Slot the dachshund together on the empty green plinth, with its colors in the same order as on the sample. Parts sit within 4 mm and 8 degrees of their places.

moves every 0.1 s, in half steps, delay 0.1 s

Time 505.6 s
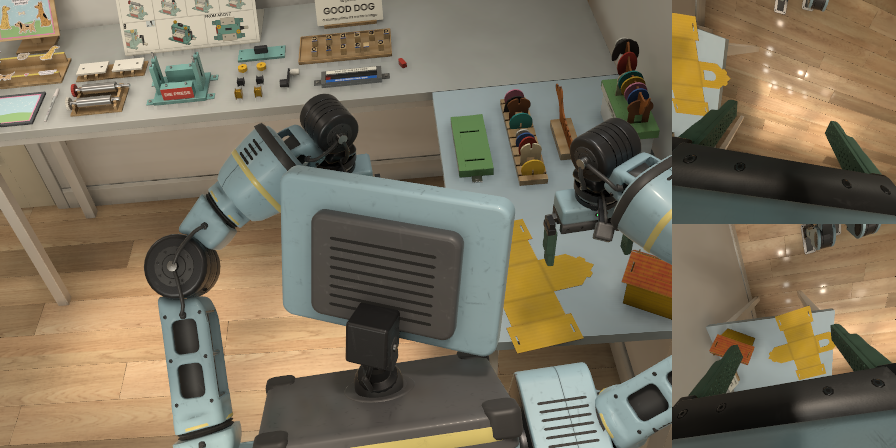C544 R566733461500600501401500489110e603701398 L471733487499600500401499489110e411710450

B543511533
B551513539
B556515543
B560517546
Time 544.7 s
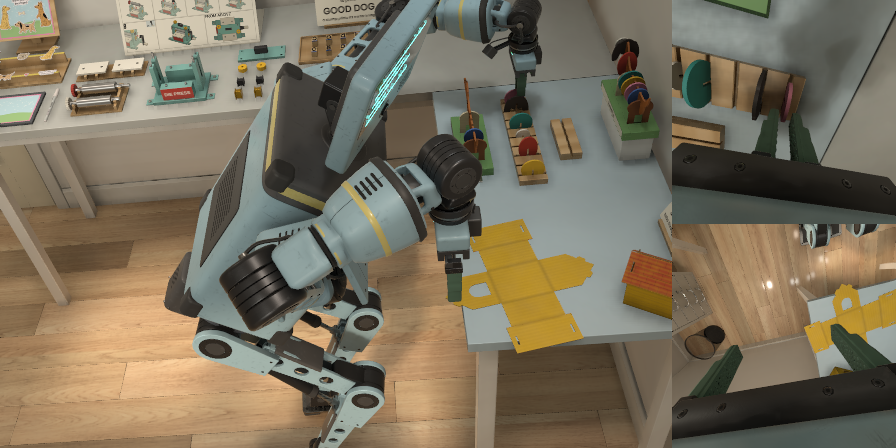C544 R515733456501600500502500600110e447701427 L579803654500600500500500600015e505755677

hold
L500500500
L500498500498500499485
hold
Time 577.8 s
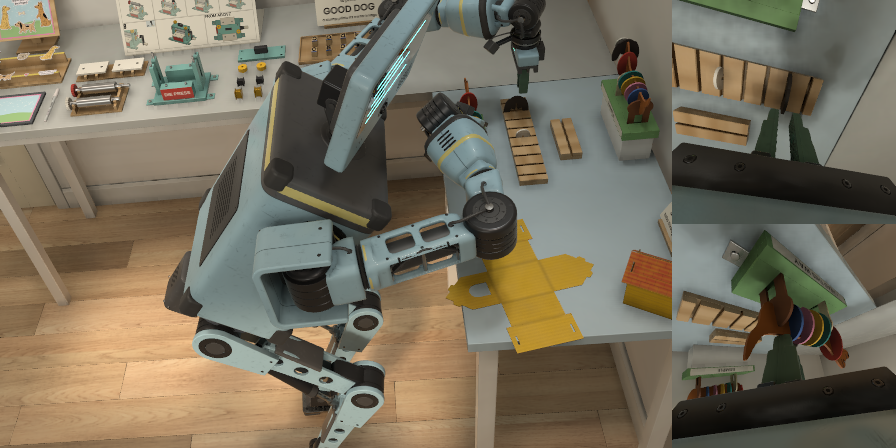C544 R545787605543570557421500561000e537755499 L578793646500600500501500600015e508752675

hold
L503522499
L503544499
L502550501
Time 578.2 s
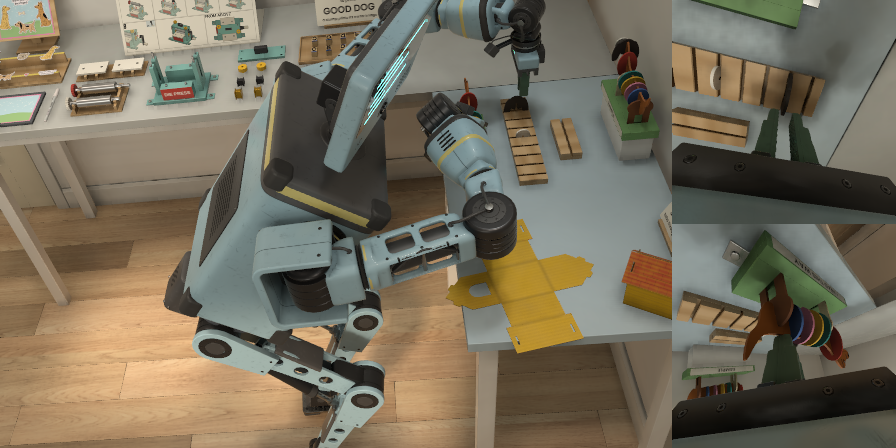C544 R545787605543570557421500561000e537755499 L579798646500600500500500600015e508754675

L502542501
L500524500
L500508500
hold
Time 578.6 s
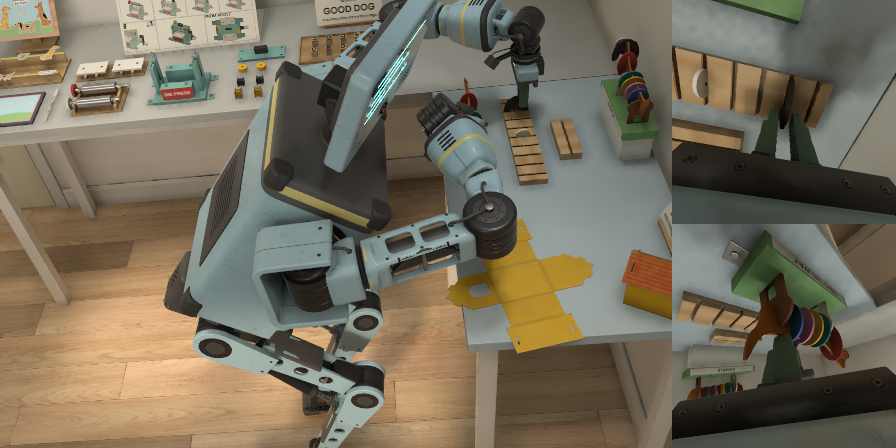C544 R545787605543570557421500561000e537755499 L579803646500600500500500600015e507756676

L500500500500500500485
hold
hold
hold
L500496500
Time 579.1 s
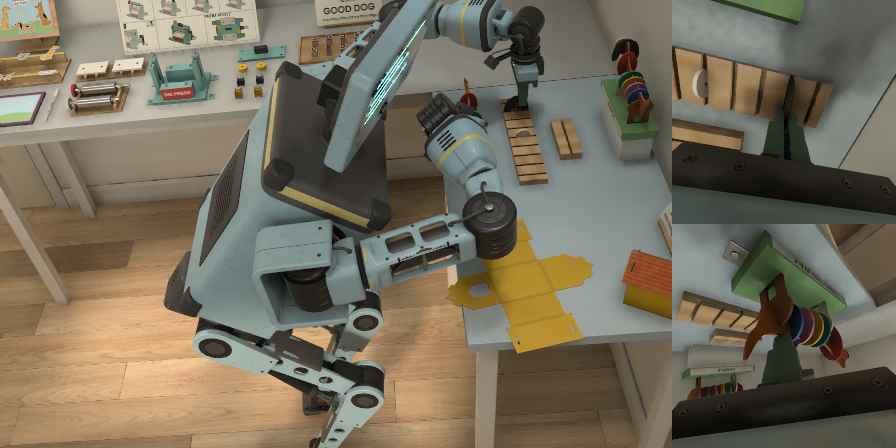C544 R545787605543570557421500561000e537755499 L579803646500600500500500600003e507756676

L500472500
L496444498
L484420496
L469406494
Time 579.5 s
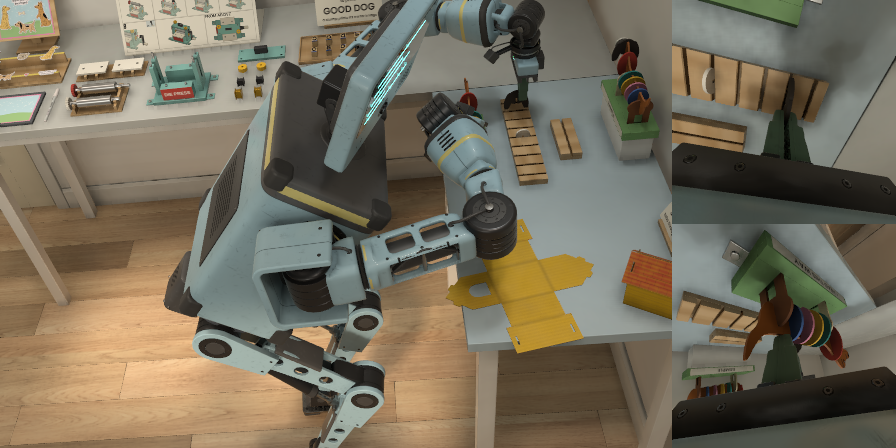C544 R545787605543570557421500561000e537755499 L578795646500600500500500600003e507752676

L450406491e476464510
L434416487
L424428486
L416438482
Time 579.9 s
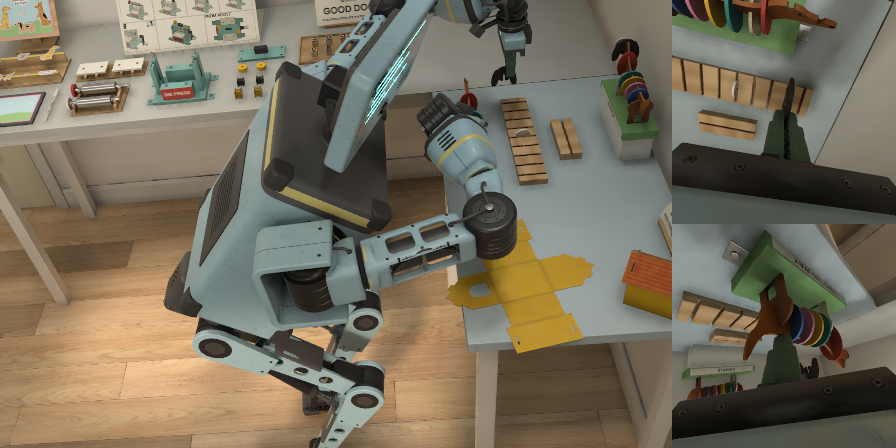C544 R545787605543570557421500561000e537756499 L566775643501600500500500600003e500746679

L416458482
L424484486
L450516491499498502500
L478534495
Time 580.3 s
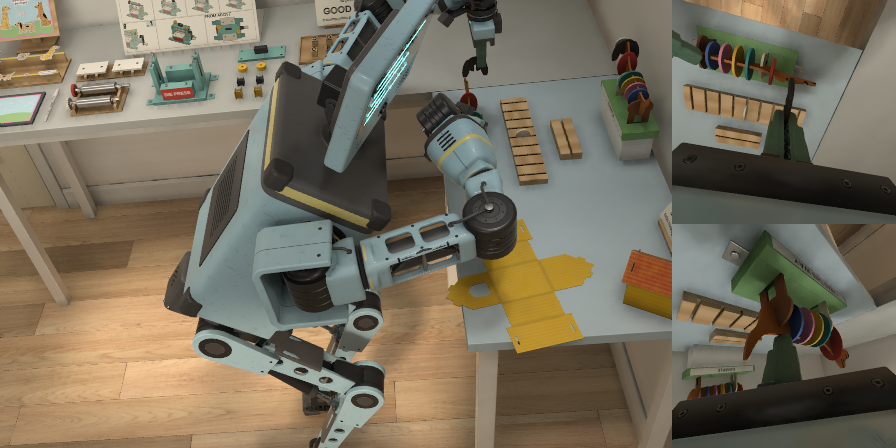C544 R545787605543570557421500561000e537756499 L549768640501600500500500600003e493747683

L495528497
L500512500
hold
hold
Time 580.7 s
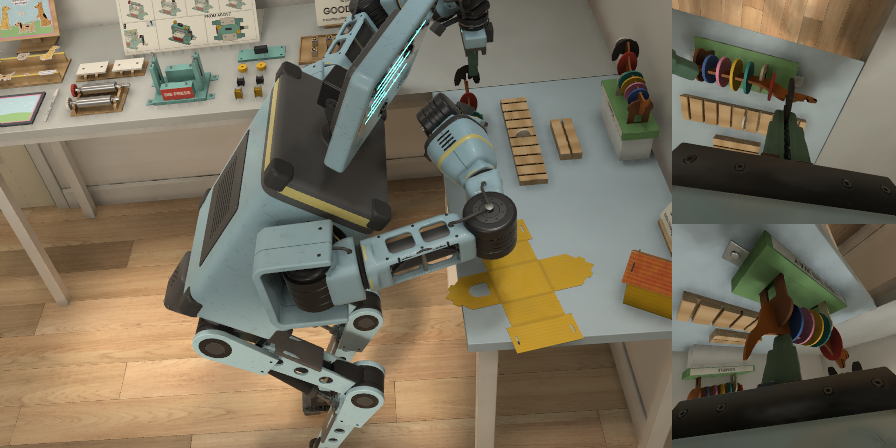C544 R545787605543570557421500561000e537755499 L547772640500600500500500600003e492749684

L500506500
L500512500
L502518501
L502524501
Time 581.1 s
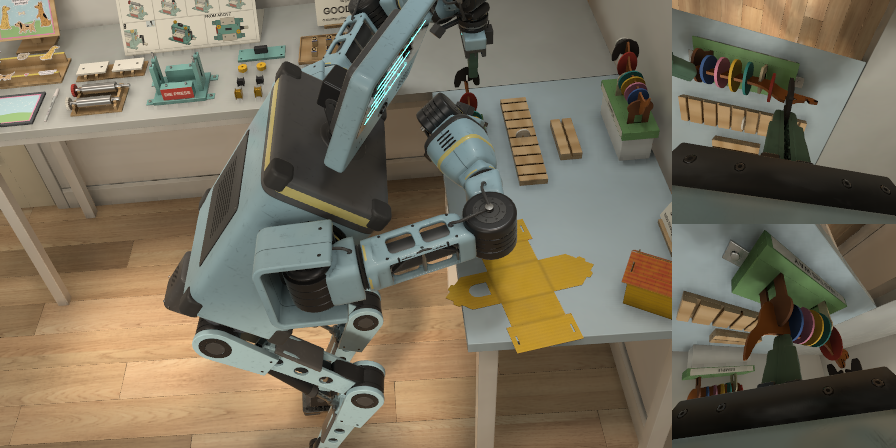C544 R545787605543570557421500561000e537755499 L547775640500600500500500600003e491750684

L500528500e491504504
L500528500
L500528500
L502528501
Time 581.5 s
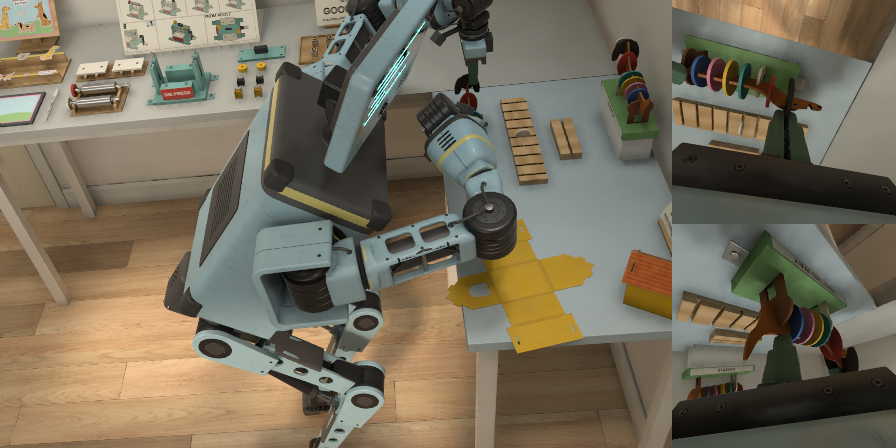C544 R545787605543570557421500561000e537756499 L547780640500600500500500600003e490751685

L500524500500502500500
L500518500
hold
hold
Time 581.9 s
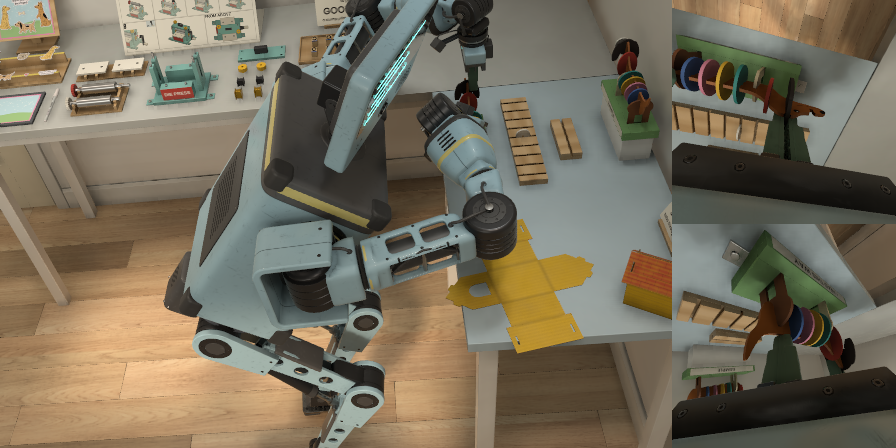C544 R545787605543570557421500561000e537756499 L547783640500600500501500600003e489752686

L500500500
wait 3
L502500501500500500510
L502500501500500500509
hold
hold
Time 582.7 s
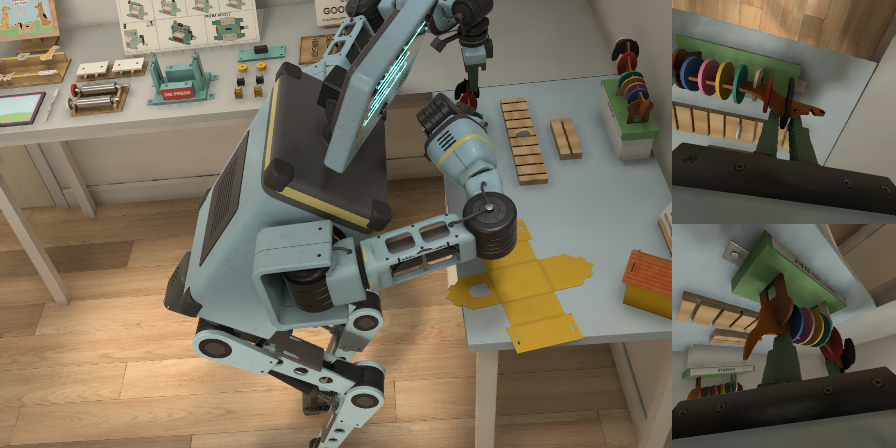C544 R545787605543570557421500561000e537756499 L547783640500600500501500600012e489752686

L500494500
L500474500
L503452499
L510434494
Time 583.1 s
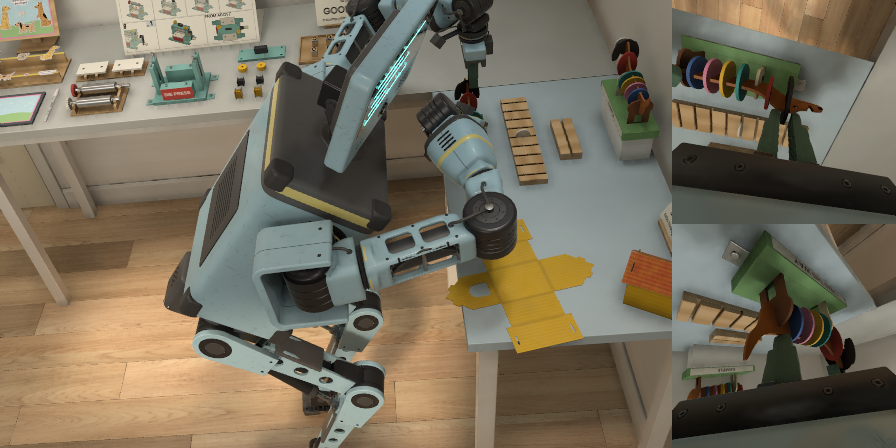C544 R545787605543570557421500561000e537756499 L548775640500600500500500600012e490750685

L522446485
L544496474
L560542464500500500503
L567562461e550500470
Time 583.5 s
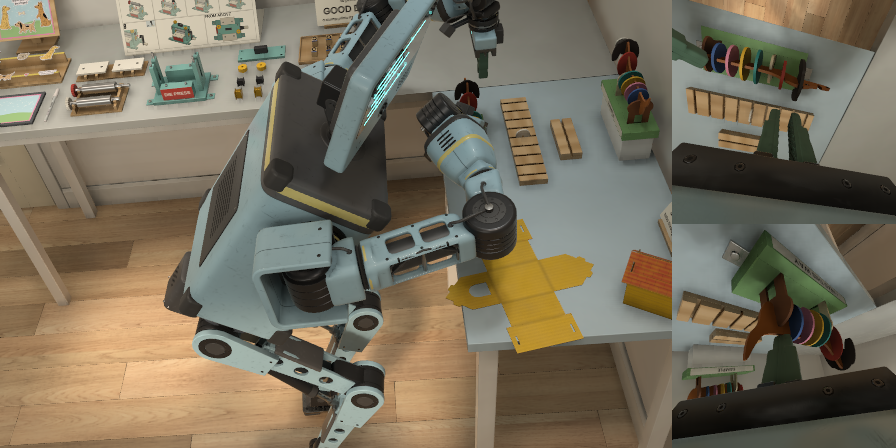C544 R545787605543570557421500561000e537756499 L556775634500600500500500600014e499748680

L567562461
L567560461
L567560461500500500500
L564560462
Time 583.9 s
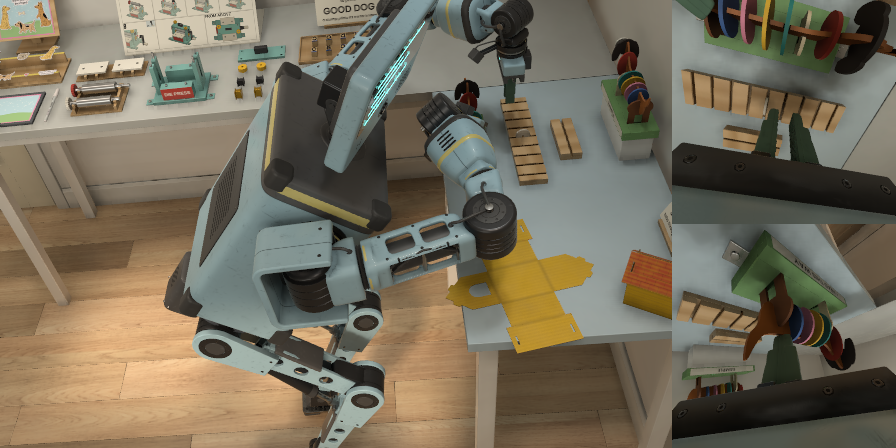C544 R545787605543570557421500561000e537756499 L571788626500600500500500600015e511749672

L555556466
L534546480
L516534491
hold
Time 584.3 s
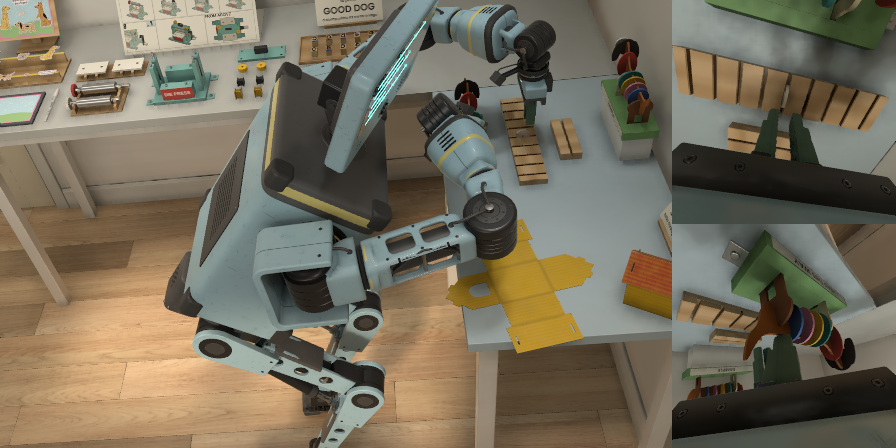C544 R545787605543570557421500561000e537756499 L579798620500600500500500600015e517753667

hold
L500500500
hold
L500508500
L499524502
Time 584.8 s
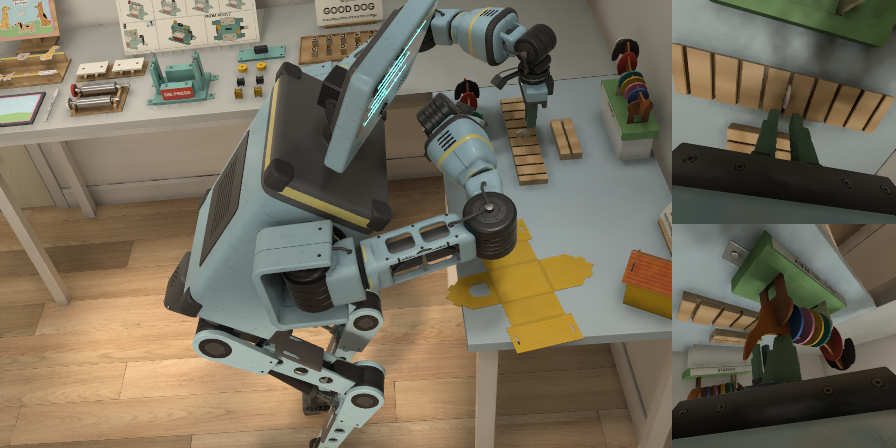C544 R545787605543570557421500561000e537756499 L579799620500600500500500600015e517753667

L499538502
L500540500
L500530500
L500514500
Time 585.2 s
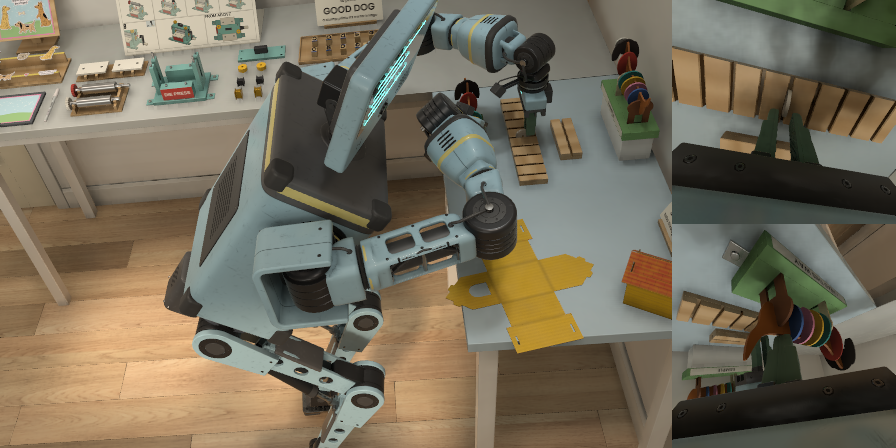C544 R545787605543570557421500561000e537756499 L579807620500600500500500600015e517757668

hold
hold
L500500500500500500485
hold
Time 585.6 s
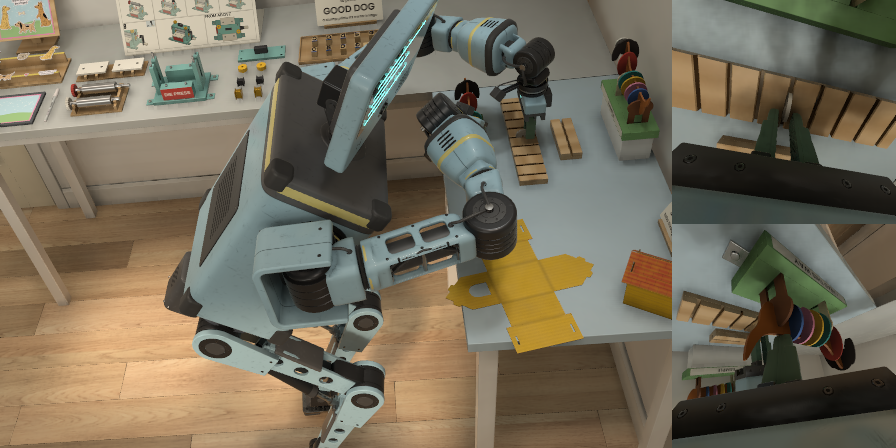C544 R545787605543570557421500561000e537756499 L579808620500600500500500600013e517757668

hold
hold
L500492500e501488498
L499468502
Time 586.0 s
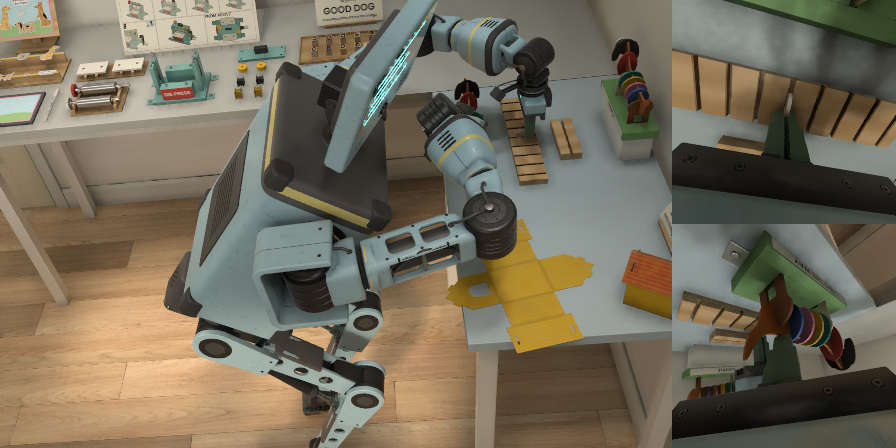C544 R545787605543570557421500561000e537756499 L578807620500600500500500600003e517756668

L494440506
L485420515
L471412523
L458416536
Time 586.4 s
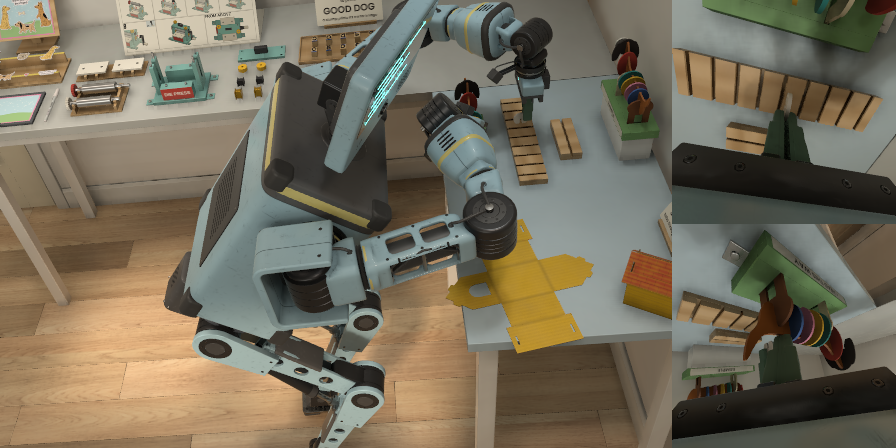C544 R545787605543570557421500561000e537756499 L575791623500600500500500600003e514750670

L447428547
L439442553
L433448557e440490540
L431452560e436490538
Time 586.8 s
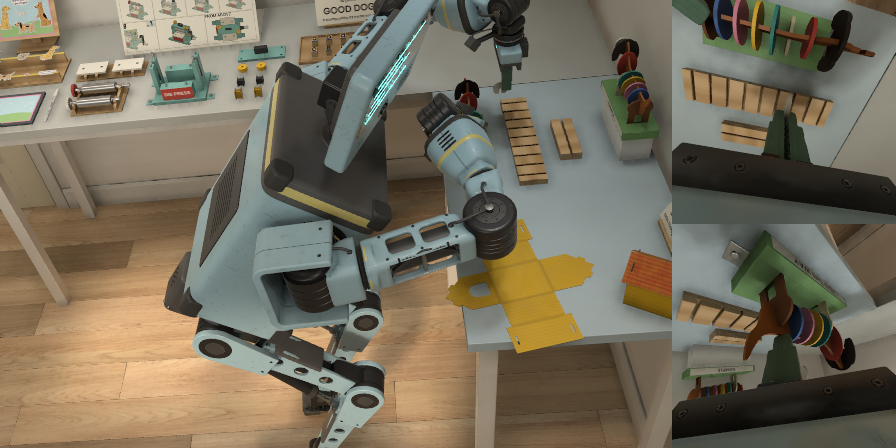C544 R545787605543570557420500561000e537756499 L562776635501600500500500600003e502747678

L435462558
L439486553
L450510541
L473530524
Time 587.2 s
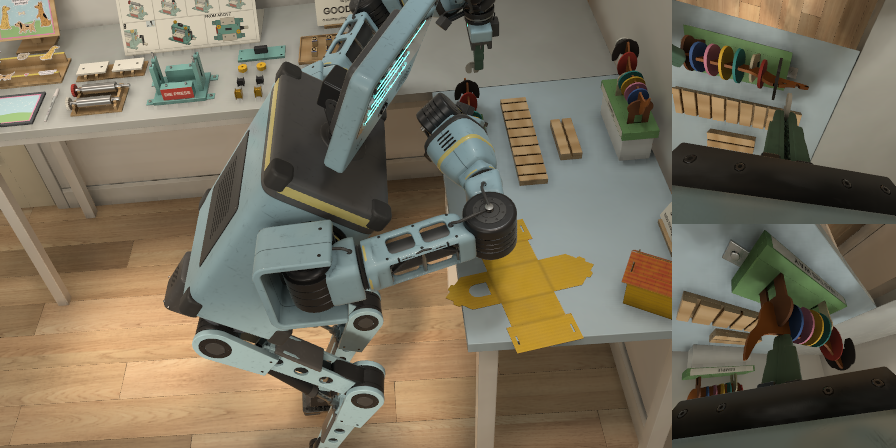C544 R545787605543570557421500561000e537756499 L549773646500600500500500600003e489749685

L491534509
L499520502
hold
hold
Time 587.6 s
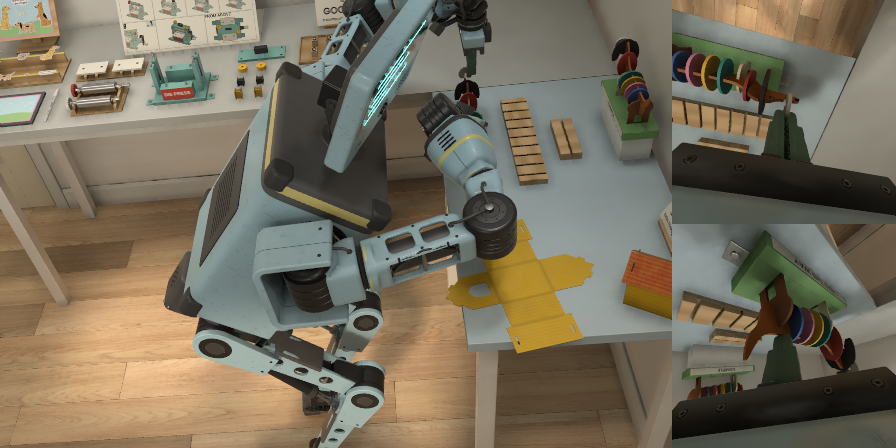C544 R545787605543570557421500561000e537756499 L547777647500600500500500600003e487751686

L502506501
L500514500
L500520500
L502524501
L500528500
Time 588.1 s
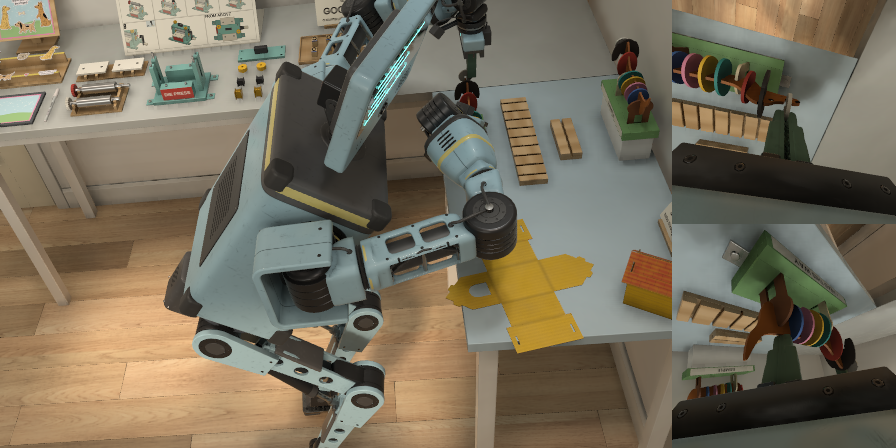C544 R545787605543570557421500561000e537756499 L548780647500600500500500600003e486753687

L500530500
L502526501
L502520501
hold
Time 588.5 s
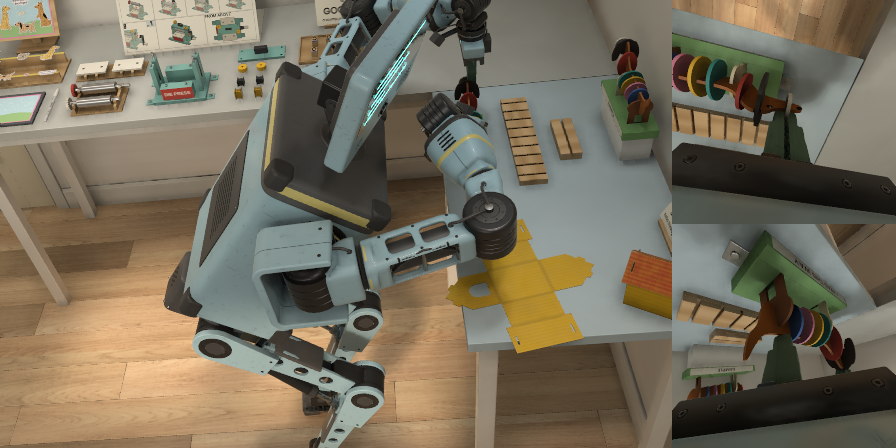C544 R545787605543570557421500561000e537756499 L548785647500600500500500600003e485754687

hold
L502500501
hold
hold
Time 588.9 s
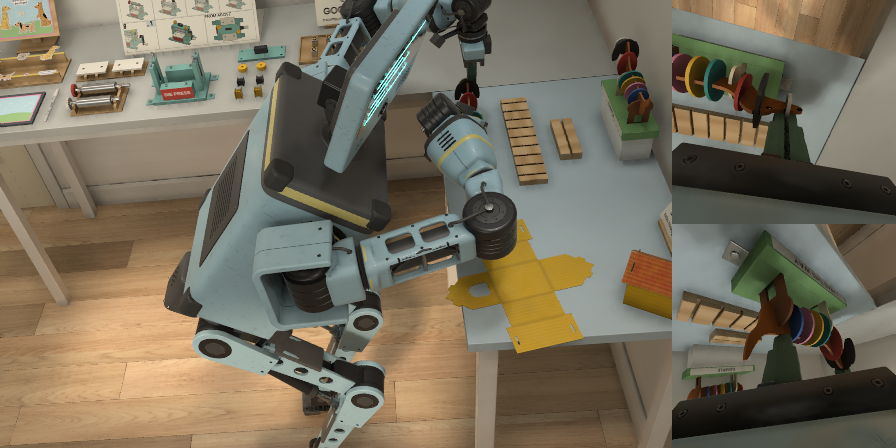C544 R545787605543570557421500561000e537756499 L548785647500600500500500600003e485754687

hold
L500502500500500500510
L500502500500500500509
hold
hold
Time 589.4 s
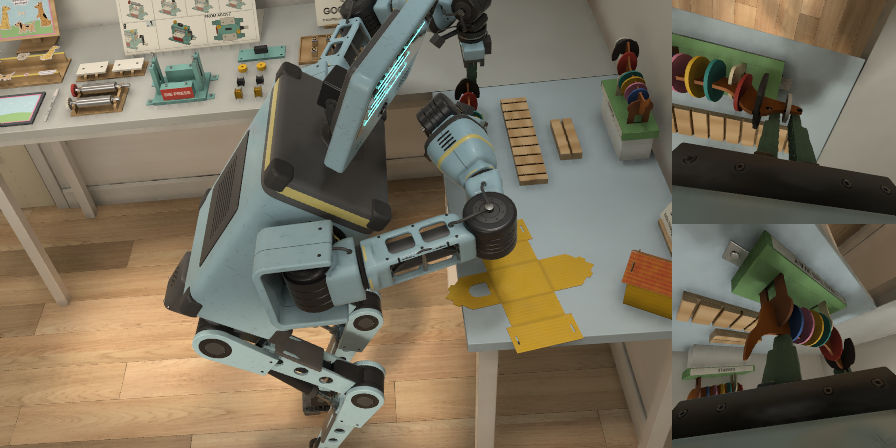C544 R545787605543570557421500561000e537756499 L548785647500600500500500600012e485754687

L500498500
L500484500
R500504500 L500464500501498498518
R501488498 L496442498
R500466496499500502520 L490428493500500500532
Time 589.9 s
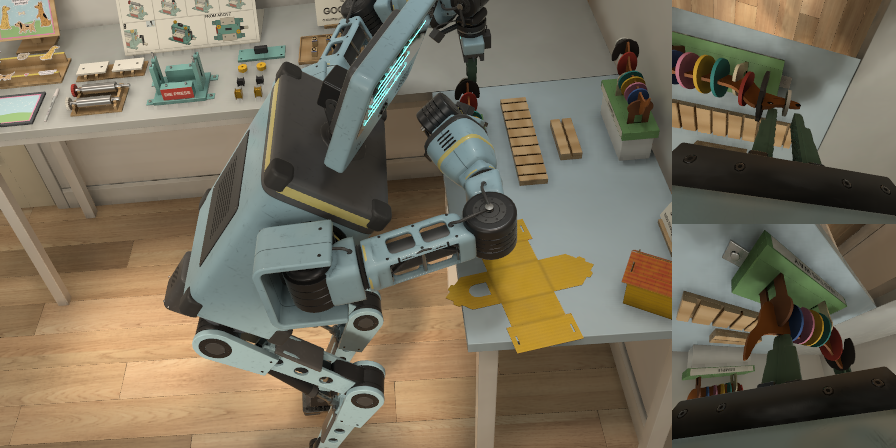C544 R545786605543571556421500561000e537755499 L547778647501600500500500600030e487752687

R501444478 L486432488e512470491
R500438454500500500540 L484448487500500500516e501468494
R501440439500500500528 L488466489e497476496
R500446436500500500522 L492478493e497480496
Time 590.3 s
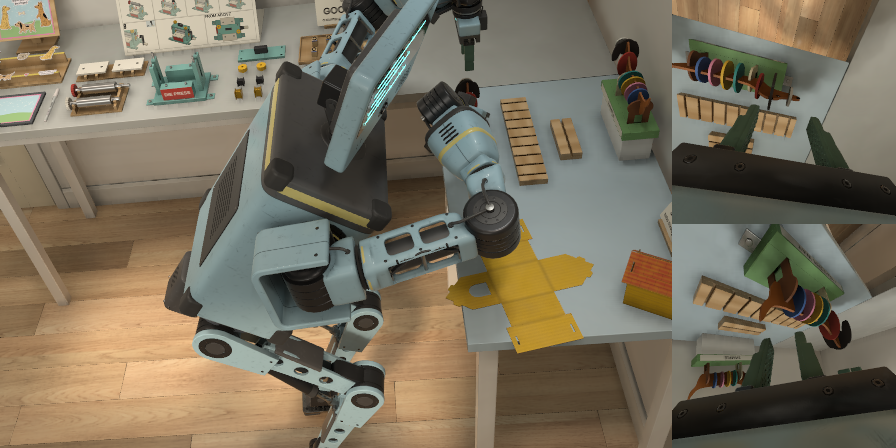C544 R545773596543571556421500561041e537748491 L544766645501600500500500600060e488746685

R501458448 L495490497
R499472463 L498496499
R501484482
R501494494
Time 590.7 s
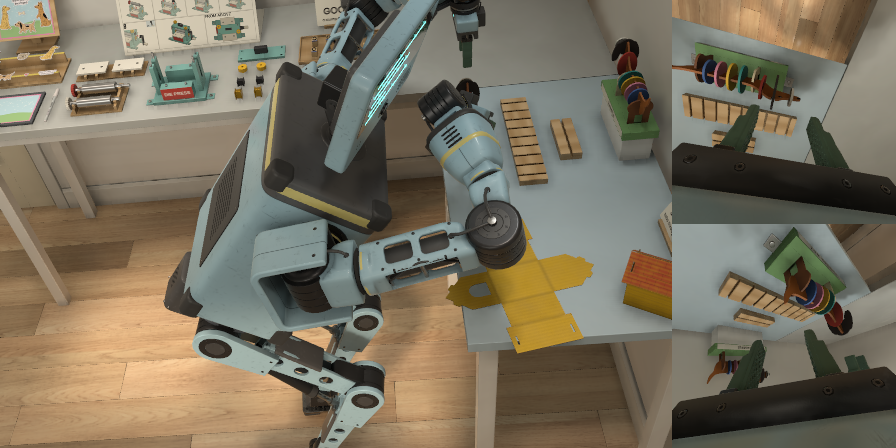C544 R545766588543571557420499561049e537745484 L544764644501600500500500600060e487745685

L500502500
hold
hold
hold
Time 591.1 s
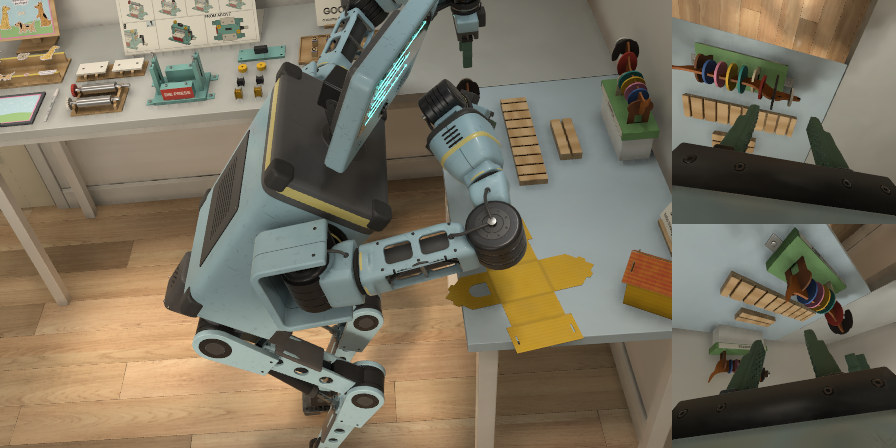C544 R545766588543571557420500561049e537745483 L544764644501600500500500600060e487745685

hold
hold
hold
hold
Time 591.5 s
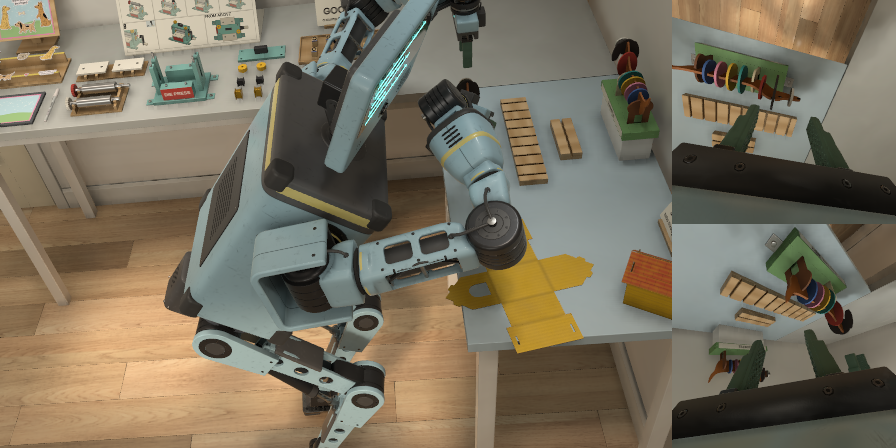C544 R545766588543571556421500561049e537745483 L544764644501600500500500600060e487745685

done
